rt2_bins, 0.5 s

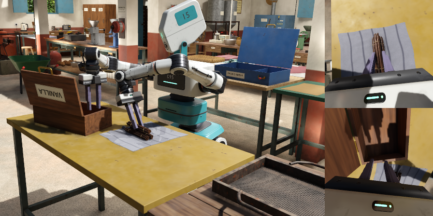R 583 -111 931, 0 0 -100, -100 10 0, 40. L 462 79 850, 5 50 -86, 100 -10 0, 24. Base. Camera 1539 1243 1379, -70 -66 -27, -69 73 2

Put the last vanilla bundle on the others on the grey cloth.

0 128 128 128 128 128 128 176 128 128 123 127 128 128 173 128 128 128
